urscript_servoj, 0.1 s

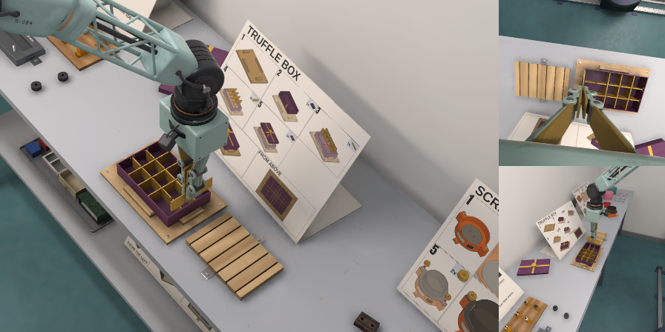R joints 17 50 82 -1 47 -16, 896 -268 104, 0 -1 -100, 1 100 -1, 1. Torso joints 167. Camera 188 -1094 1491, 47 44 -77, 75 -66 8
servoj([0.2947, 0.8770, 1.4337, -0.0193, 0.8290, -0.2742])
rq_move(254)
set_torso([0.167])

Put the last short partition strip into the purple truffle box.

servoj([0.2643, 0.8715, 1.4572, -0.0030, 0.8203, -0.2557])
rq_move(255)
